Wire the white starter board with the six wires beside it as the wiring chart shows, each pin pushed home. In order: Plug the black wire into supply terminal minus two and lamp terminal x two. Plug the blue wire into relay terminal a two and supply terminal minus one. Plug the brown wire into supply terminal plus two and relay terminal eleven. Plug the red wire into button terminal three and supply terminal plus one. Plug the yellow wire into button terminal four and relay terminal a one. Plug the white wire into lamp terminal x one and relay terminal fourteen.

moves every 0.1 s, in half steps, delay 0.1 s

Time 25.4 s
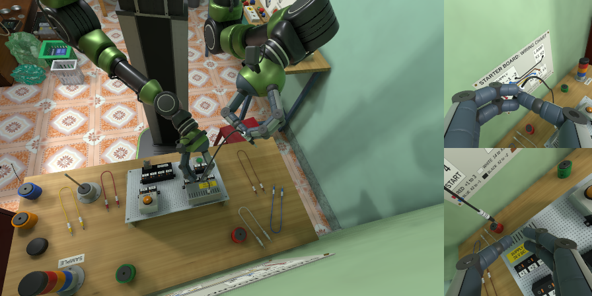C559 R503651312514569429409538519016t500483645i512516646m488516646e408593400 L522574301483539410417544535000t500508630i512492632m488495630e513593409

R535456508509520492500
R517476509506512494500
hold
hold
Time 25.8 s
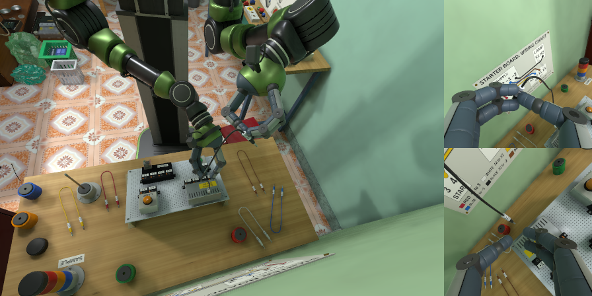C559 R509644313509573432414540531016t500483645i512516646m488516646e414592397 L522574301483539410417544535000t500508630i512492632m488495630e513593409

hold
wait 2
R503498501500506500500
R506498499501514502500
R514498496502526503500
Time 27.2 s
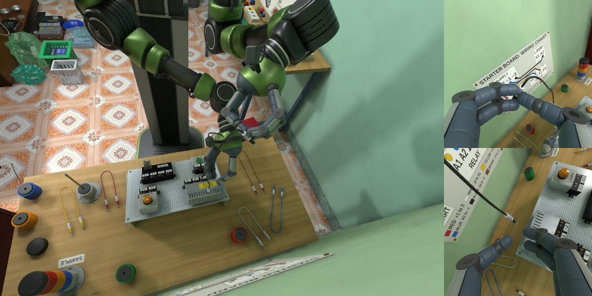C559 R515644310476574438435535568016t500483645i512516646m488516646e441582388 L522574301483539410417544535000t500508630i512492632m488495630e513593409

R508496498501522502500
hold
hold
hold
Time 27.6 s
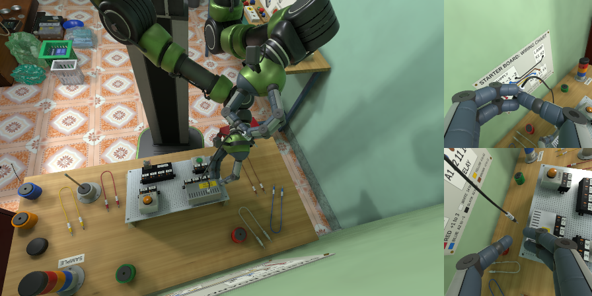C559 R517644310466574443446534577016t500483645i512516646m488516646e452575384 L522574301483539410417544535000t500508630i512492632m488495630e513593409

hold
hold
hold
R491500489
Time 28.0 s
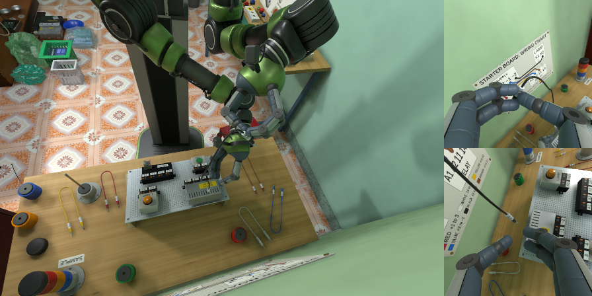C559 R517644310465574443446534577016t500483645i512516646m488516646e453574384 L521574301483539410417544535000t500508630i512492632m488495630e513593409

R482500478501500497500
R476502470
R476502475498500497500
R483500482
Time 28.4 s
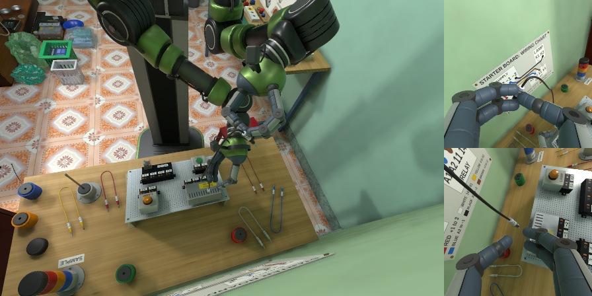C559 R515644306466575443446534577016t500483645i512516646m488516646e451575383 L522574301483539410417544535000t500508630i512492632m488495630e513593409

R490498492499500498500
hold
hold
hold
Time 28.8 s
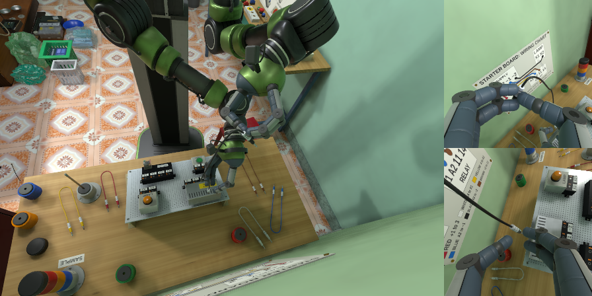C559 R514645304467575443447535577016t500483645i512516646m488516646e450576383 L522574301483539410417544535000t500508630i512492632m488495630e513593409

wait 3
R497498502
hold
R497498502
hold
hold
R495498499
R493498495
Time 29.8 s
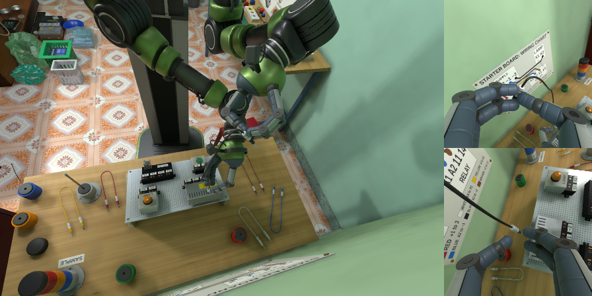C559 R513645304467575443447535577016t500483645i512516646m488516646e449576383 L522574301483539410417544535000t500508630i512492632m488495630e513593409

R488496491
R487496489498502501500
R488496491
R492498493
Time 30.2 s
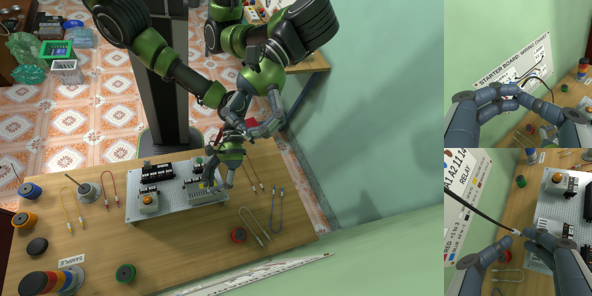C559 R512644303466575443447535577016t500483645i512516646m488516646e449577382 L522574301483539410417544535000t500508630i512492632m488495630e513593409

hold
hold
hold
Rt500504500i500495500m500495500
hold
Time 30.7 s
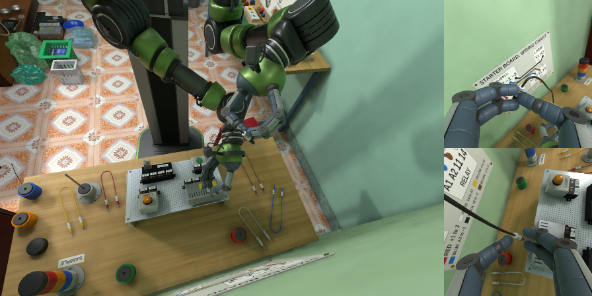C559 R511644302466574443447535577016t500483645i512516646m488516646e449577382 L522574301483539410417544535000t500508630i512492632m488495630e513593409

Rt500504500
Rt500504500i500495500m500495500
Rt500504500i500495500m500495500
Rt500504500i500495500m500495500
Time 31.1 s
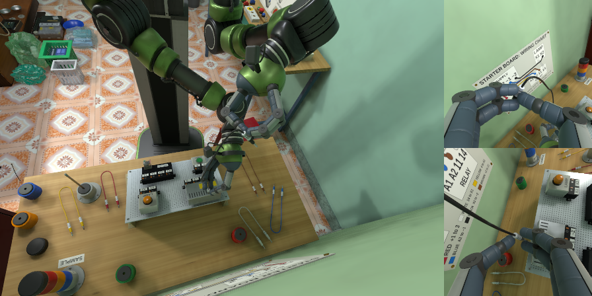C559 R511644302466574443447535577007t500487645i512511647m488511647e449577382 L522574301483539410417544535000t500508630i512492632m488495630e513593409

Rt500499500i500499500m500495500
Rt500506497i500495497m500496498
Rt500512494i500489495m500492496
Rt500518491i500485493m500489494
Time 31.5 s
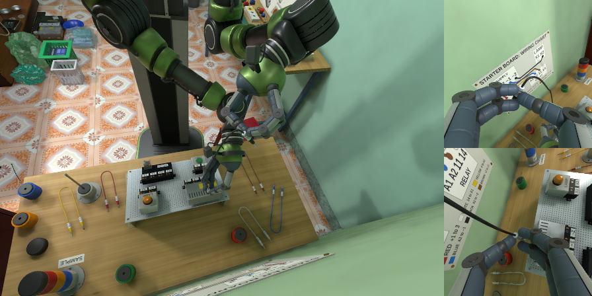C559 R511644302466574443447535577001t500489645i512509647m488505646e449577382 L522574301483539410417544535000t500508630i512492632m488495630e513593409

Rt500515492i500485493m500491495
Rt500514493i500483492m500492496
Rt500512494
hold
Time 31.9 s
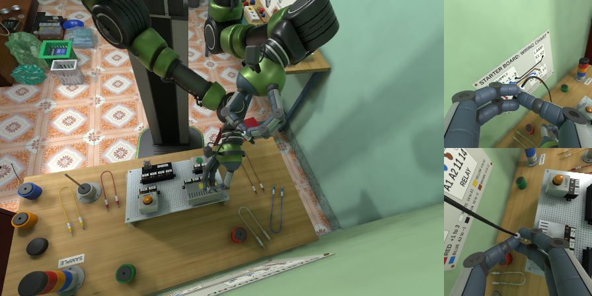C559 R511644302466574443447535577000t500494643i512509647m488501643e449577382 L522574301483539410417544535000t500508630i512492632m488495630e513593409

hold
L494502497500502500500
L487506489
L474514476501504502500
R496498500499498498500 L464520466504506502500
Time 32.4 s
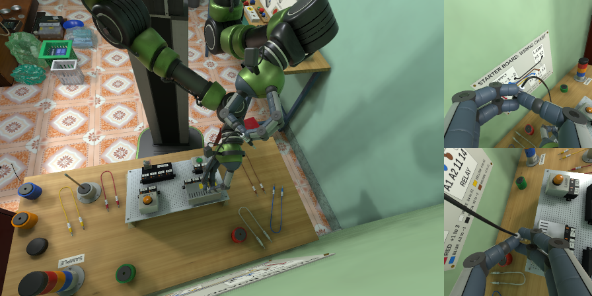C559 R511644302466574443447535577000t500494643i512509647m488500643e449577382 L521575300482539410417544536000t500508630i512492632m488495630e513593408

R488502500495496496500 L449528453505508504500
R476508498492492493500 L440532445506510506500
R453514495487484489500 L432538440506510506500
R431516494482476485500t500512495i500482491 L428538440507512505500
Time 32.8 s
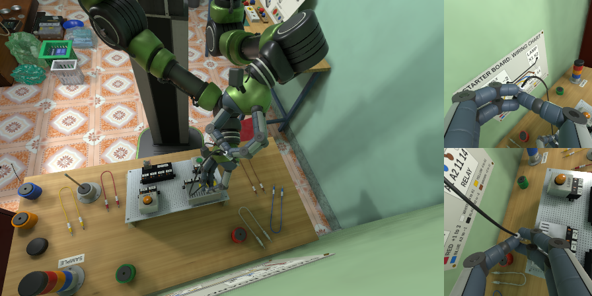C559 R510645301469573440446538575000t500494643i512509647m488500643e446578383 L513580292477541412418541540000t500508630i512492632m488495630e514593405

R410512497480468482500 L426538441507512505500
R398504499481464479500 L426538441507512505500
R394490501486460476500 L426538441508512507500
R394476501490458476500 L429542442508512507500t500498498m500500499
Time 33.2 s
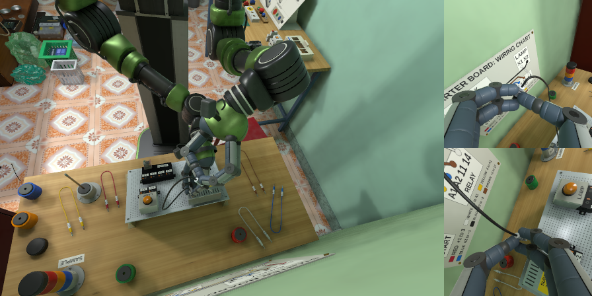C559 R496647300488569429439551560000t500493643i512509647m488500643e425589391 L501587282470544416420536547000t500507630i512492632m488495630e514592398

R401464500496456477500 L436552449509516511500t500497498m500501499
R406454502500456477500 L445564461510518513500t500498498
R415448501503454477500 L461576485508520514500
R423440503504454479500 L477584511506520515500t500498499
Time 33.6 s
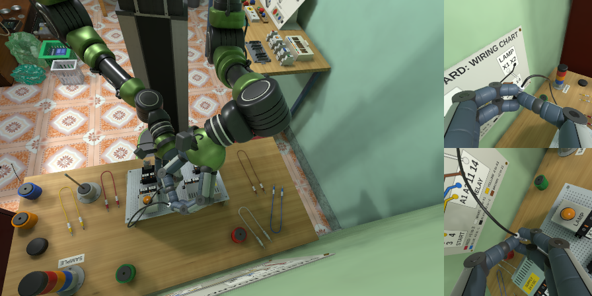C559 R481642300515568428434561543000t500493643i512509647m488500643e402593404 L490596273460547421423529556000t500508629i512492632m488496629e514590390

R430434504505454481500i500481491 L486588536503520512500m500499501
R439426506505454481500 L487586549500518512500t500499500
R446416503506454483500 L477582553499514510500m500499500
R457408502508454486500 L465582548499512510500
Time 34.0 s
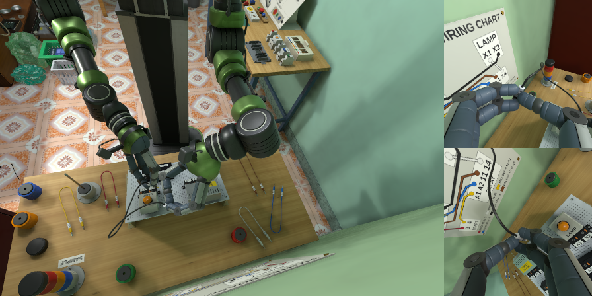C559 R470631300541566437432568528000t500493644i512509647m488500643e394593414 L487610278448545427427522565000t500508630i512492632m488495630e514590392

R467398499512452493500 L451578540501510509500
R475388496515452498500 L440574533501510509500
R482380497519454505500 L434566527502508508500
R490374494520456511500t500512495i500481490 L436558521502506508500
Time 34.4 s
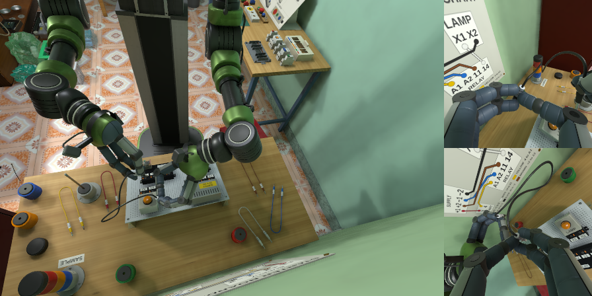C559 R465614300558567455430570514000t500493644i512509647m488500643e398593413 L479623285442542430430519569000t500508630i512492631m488495630e513591397

R497374495520458514500 L439550519503506505500
R502378496520462514500 L445542516
R505394497517468513500 L454534513502504503500
R506412499516472512500 L462526511
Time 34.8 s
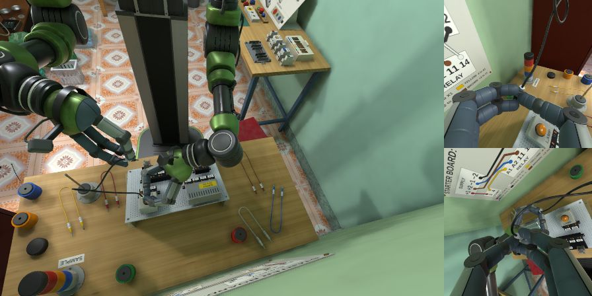C559 R465594299562575477423564504000t500493644i512509647m488500643e402593396 L469632287438541433432515572000t500508630i512492631m488495630e511592398

R507434500510480508500 L475518508
R505452501507486505500 L481512507i500502498
R504472502504492502500i500480490 L490506506t500499500i500501500
Lt500501500i500499500m500499500
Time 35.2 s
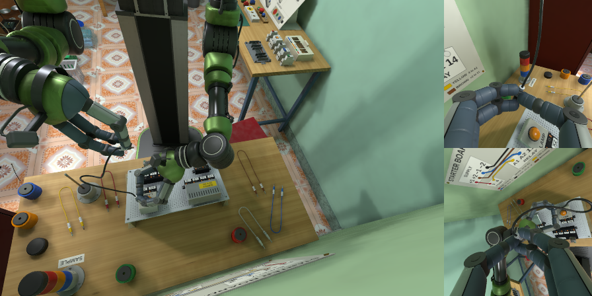C559 R465583299560579488420560499000t500493644i512509647m488500643e404590382 L465635288438541433432514572000t500508630i512492631m488495630e510592398

Lt500503500i500498500m500497500
Lt500504500i500496500m500496500
Lt500509500i500492500m500491501
Lt500507500m500492501
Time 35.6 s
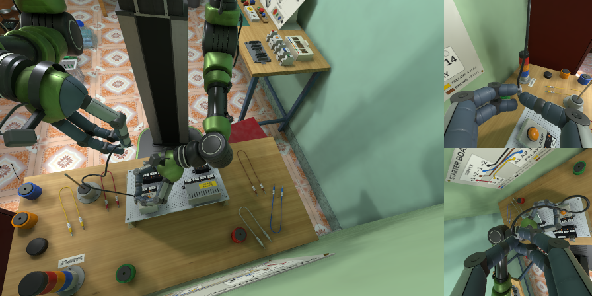C559 R466582299560580490420560499000t500493644i512508647m488500643e405590380 L464635289437541433432514572003t500511630i512490632m488492629e510592398

Li500495500m500493501
Li500498499
hold
hold
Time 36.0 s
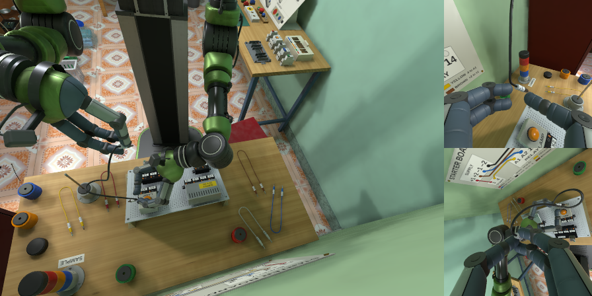C559 R466582299560580490420560499000t500493644i512508647m488500643e405590380 L464635289437541433432514572016t500517630i512484631m488484631e510592398

hold
L502498503
Ri500479489 L509494511
L518488522
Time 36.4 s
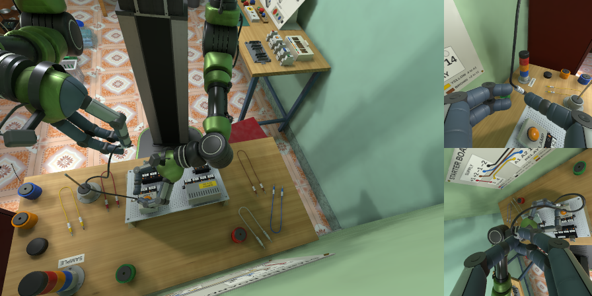C559 R466583299560580490420560499000t500493644i512508647m488500643e405590380 L464635289437541433432514572016t500517630i512484631m488484631e510592398

L537484543499498503500
L555484563501496506500
L572494580502494511500
L582506589504490514500
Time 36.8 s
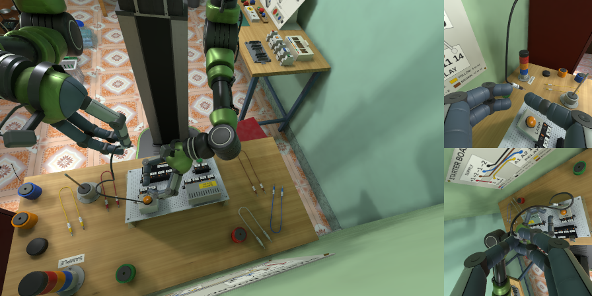C559 R466583299560580490420560499000t500493644i512508647m488500643e405590380 L471633296438540433431513571016t500517630i512484631m488484631e511593404

L582516589505488516500
L575520581505488516500
L563520568504488514500
R498500501 L548516555502490511500
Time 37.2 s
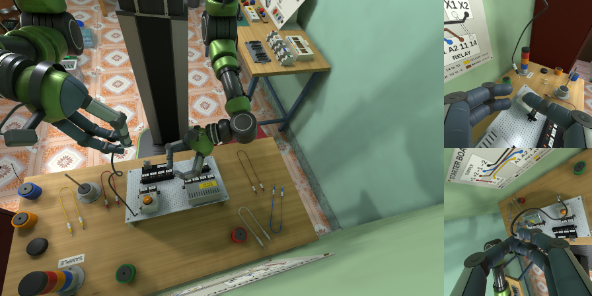C559 R466582299560580490420560498000t500493644i512508647m488500643e405590380 L485635309439536430426505567016t500517630i512484631m488484631e510593416

L535512540502492508500
L523508528
L512504516500498504500
hold
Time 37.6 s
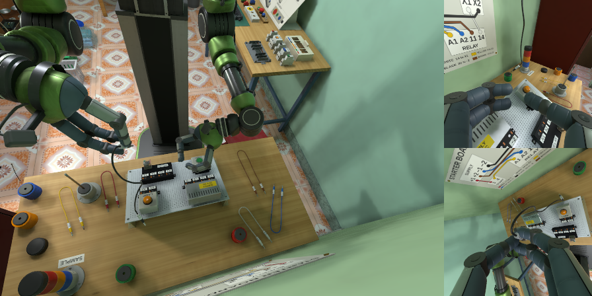C559 R466583299560580490420560499000t500493644i512508647m488500643e405590380 L490637316440534428423501564016t500517630i512484631m488484631e508593422

Rt500511495i500479488
hold
hold
hold
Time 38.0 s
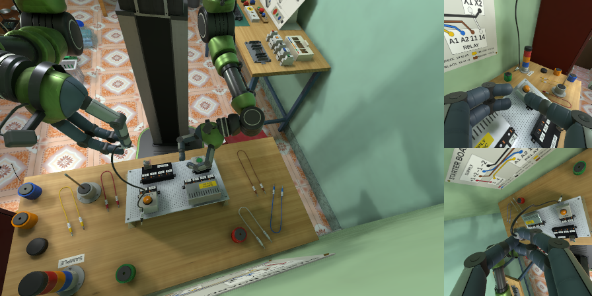C559 R466583299560580490420560499000t500493644i512508646m488500643e405590380 L491637316440533428423500564016t500517630i512484631m488484631e507593422

hold
R502498503
hold
hold
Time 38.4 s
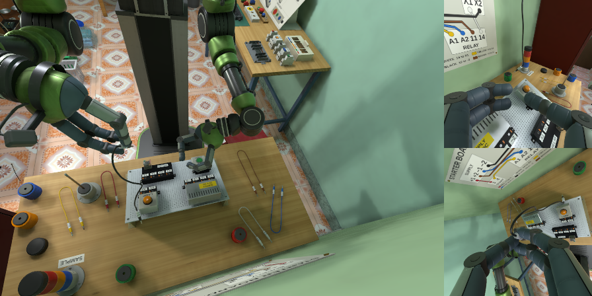C559 R466583299560580490420560499000t500493644i512508646m488500643e405590380 L491637316440533428423500564016t500517630i512484631m488484631e507593422

hold
hold
hold
Lt500505504i500495504m500495504
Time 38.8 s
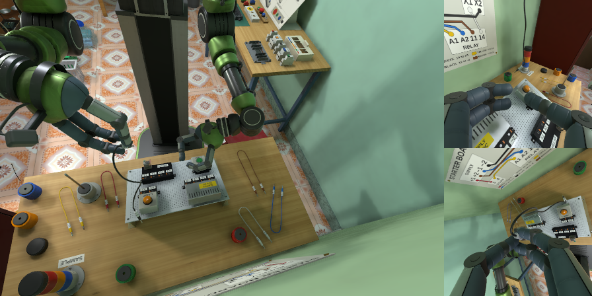C559 R466583299560580490420560499000t500493644i512508646m488500643e405590380 L491637316440533428423500564016t500517630i512484631m488484631e507593422

Lt500521514i500480514m500480514
Lt500542518i500459518m500459518
Lt500549512i500451512m500451512
Lt500535503i500465503m500465503
